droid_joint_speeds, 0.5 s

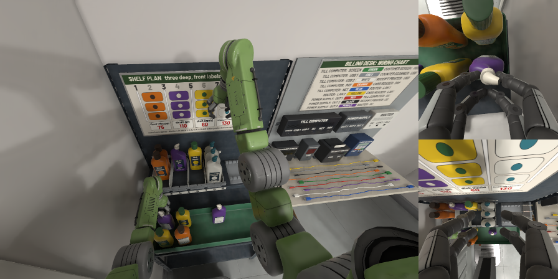R joints -8 41 78 20 116 153 -146, 647 -115 1386, 40 6 -91, 0 -100 -6, 45, tips 18 -30 147, 18 30 146, -18 30 147, -18 -30 147. L joints 4 4 30 52 144 109 43, 501 228 829, -7 1 -100, 14 99 0, 23, tips 18 19 147, 18 -20 147, -18 -7 147, -18 5 147. Torso joints 840. Base. Camera 119 -9 1695, 75 -8 -65, -11 -99 0

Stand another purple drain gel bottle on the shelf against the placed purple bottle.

[0.00, 0.00, 0.01, 0.00, 0.00, 0.00, 0.00, 0.65, 0.000, 0.000, 0.000, 0.000, 0.000, 0.000, 0.000, 0.000, 0.000, 0.000, 0.000, 0.000, 0.00, -0.03, 0.05, 0.03, -0.03, 0.06, -0.03, 0.95, 0.000, -0.009, -0.003, 0.000, 0.013, -0.005, 0.000, 0.012, -0.007, 0.000, -0.013, -0.007, 0.000, 0.000, 0.000, 0.000]
